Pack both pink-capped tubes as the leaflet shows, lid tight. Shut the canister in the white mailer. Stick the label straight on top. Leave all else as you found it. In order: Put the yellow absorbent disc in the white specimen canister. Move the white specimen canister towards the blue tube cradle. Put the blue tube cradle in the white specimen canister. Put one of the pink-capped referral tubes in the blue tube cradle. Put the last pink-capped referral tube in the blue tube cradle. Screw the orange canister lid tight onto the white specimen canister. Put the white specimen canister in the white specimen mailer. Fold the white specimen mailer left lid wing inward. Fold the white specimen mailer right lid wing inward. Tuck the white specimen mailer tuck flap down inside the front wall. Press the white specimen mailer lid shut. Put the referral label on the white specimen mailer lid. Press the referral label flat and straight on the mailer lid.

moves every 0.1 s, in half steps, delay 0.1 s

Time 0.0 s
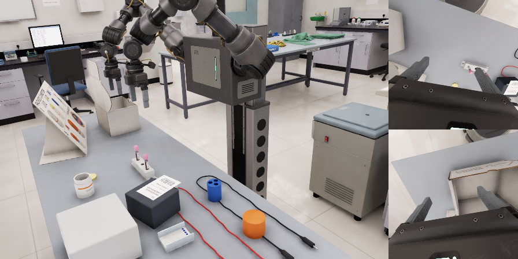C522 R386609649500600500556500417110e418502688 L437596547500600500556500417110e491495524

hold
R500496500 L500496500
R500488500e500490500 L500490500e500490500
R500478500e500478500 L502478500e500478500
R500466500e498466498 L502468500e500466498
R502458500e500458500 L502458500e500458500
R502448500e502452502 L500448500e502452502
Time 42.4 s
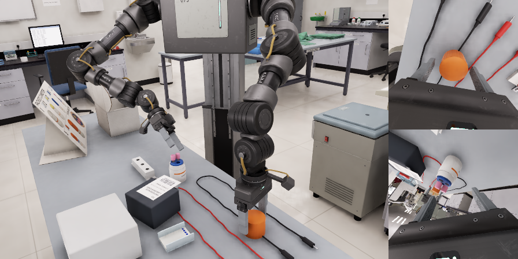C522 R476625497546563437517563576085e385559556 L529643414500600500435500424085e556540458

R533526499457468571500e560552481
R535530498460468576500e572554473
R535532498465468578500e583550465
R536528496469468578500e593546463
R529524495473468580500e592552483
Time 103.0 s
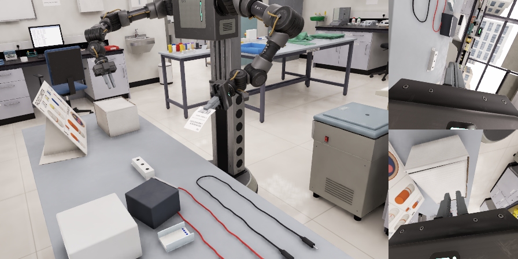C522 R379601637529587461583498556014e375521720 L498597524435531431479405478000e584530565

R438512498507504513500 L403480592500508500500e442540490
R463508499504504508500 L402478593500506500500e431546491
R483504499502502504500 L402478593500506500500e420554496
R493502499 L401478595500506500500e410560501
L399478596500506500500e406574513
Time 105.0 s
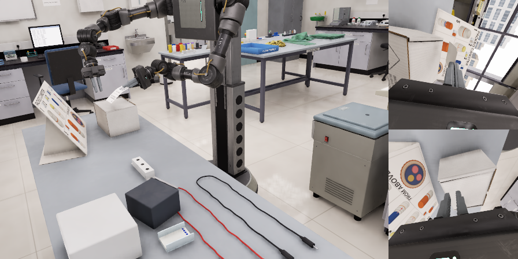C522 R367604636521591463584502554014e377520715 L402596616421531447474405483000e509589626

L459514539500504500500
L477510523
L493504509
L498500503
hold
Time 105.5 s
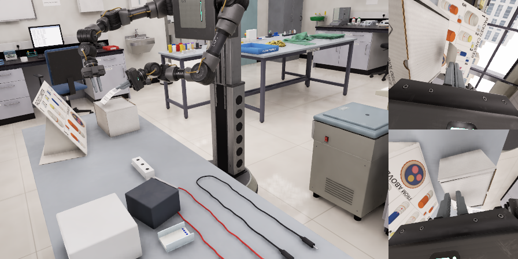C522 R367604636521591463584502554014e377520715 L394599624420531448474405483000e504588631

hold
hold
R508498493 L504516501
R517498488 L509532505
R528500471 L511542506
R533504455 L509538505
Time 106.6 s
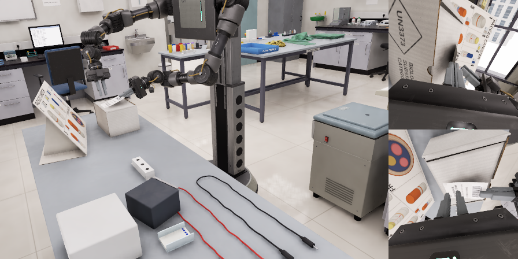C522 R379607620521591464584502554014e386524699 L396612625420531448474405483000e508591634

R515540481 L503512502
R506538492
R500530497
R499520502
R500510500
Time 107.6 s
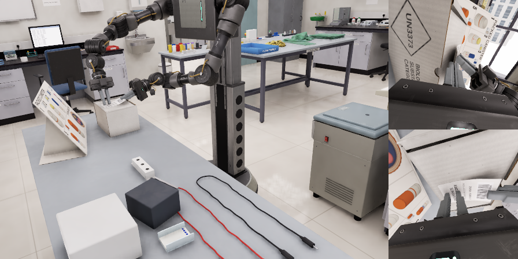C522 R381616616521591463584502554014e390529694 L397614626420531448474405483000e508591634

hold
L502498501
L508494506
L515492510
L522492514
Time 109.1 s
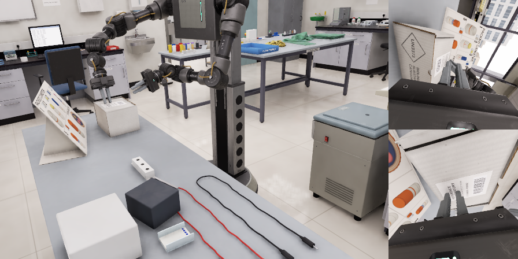C522 R385614618521591464584502554014e385528701 L417600618420532449473405483012e526595623

R522520514 L549476454
R506522502 L533484465
L520492478
R503494500
R509484505 L501500496500500500500
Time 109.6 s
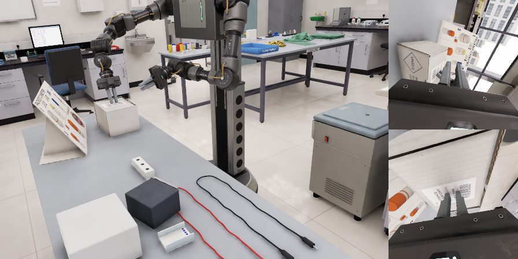C522 R389616621521591463584502554014e385529703 L427595610420531448474405483012e533594617

R528482517
R545492530
R542510528
R522522514
R505520504
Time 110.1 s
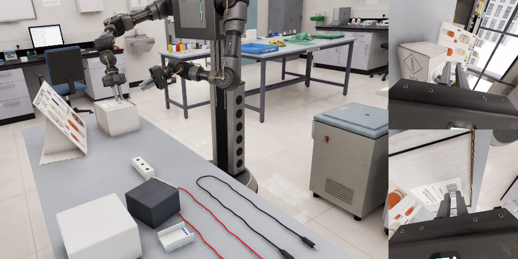C522 R396615626521591463584503554014e382531709 L427595609420531448474405483012e533594616

R500512500
hold
hold
R491472518500500500516
R481438541
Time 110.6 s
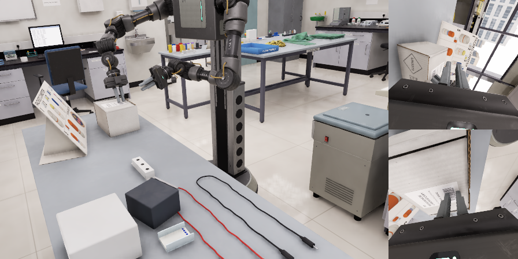C522 R397615627521591463584502554014e381531710 L427596609420531448474405483012e533594616

R469416562
R468420577e461444579
R466420583
R466424580
R470436568
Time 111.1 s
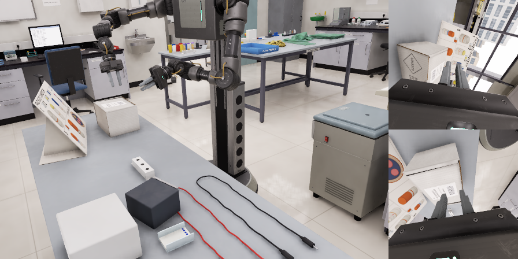C522 R389595645521591463584503554030e372518730 L427595609420531448474405483012e533594616

R475450554
R486466537
R490478523
R497492510
hold
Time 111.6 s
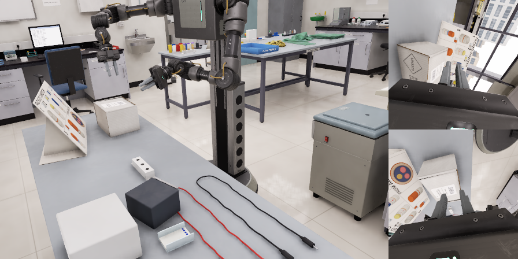C522 R385587654521591463584503554030e370513740 L427596609420531448474405483012e533594616

hold
R500500500500500500530 L502500501500500500540
L502500501500500500540
L502500501500500500540
L500500500500500500530
hold
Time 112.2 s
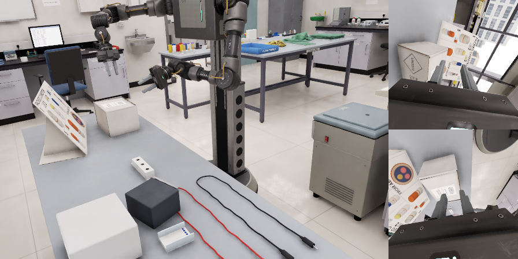C522 R385587654521591463584503554030e370513740 L427596609420531448474405483052e533594617

hold
hold
hold
hold
hold
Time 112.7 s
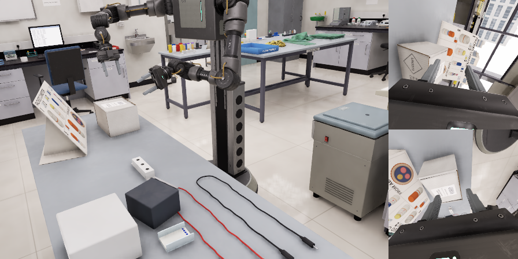C522 R385587654521591463584503554060e370513740 L427596609420531448474405483060e533594617

hold
hold
hold
hold
hold
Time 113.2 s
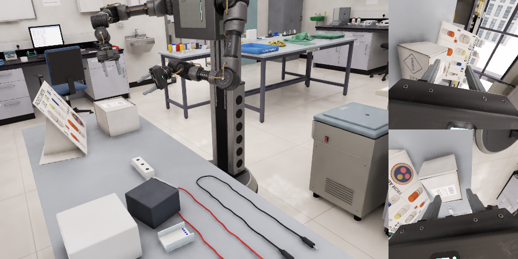C522 R385587654521591463584503554060e370513740 L427596609420531448474405483060e533594617

hold
hold
hold
hold
hold
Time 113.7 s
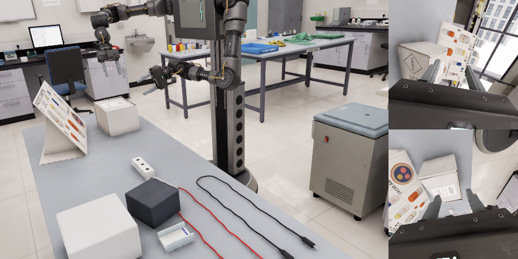C522 R385587654521591463584503554060e370513740 L427596609420531448474405483060e533594617

done
